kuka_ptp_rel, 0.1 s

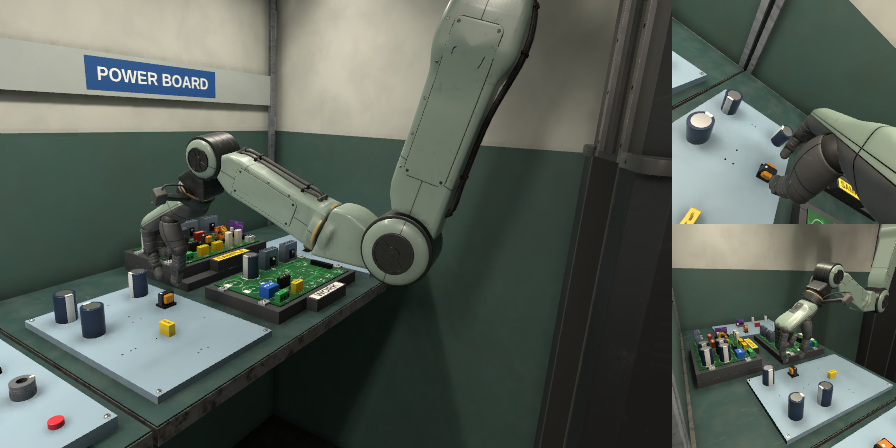R joints 6 8 106 -8 -78 12, 616 -67 64, -1 0 -100, 95 -32 -1, 18, tips 19 30 149, 20 82 150, 8 52 90, -13 48 79. Torso joints 668. Camera 93 596 370, 27 -93 -24, -96 -29 4

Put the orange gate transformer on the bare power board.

PTP_REL {A1 -0.21, A2 -0.17, A3 -0.04, A4 -0.47, A5 0.46, A6 0.16}
GRIP(18.3)
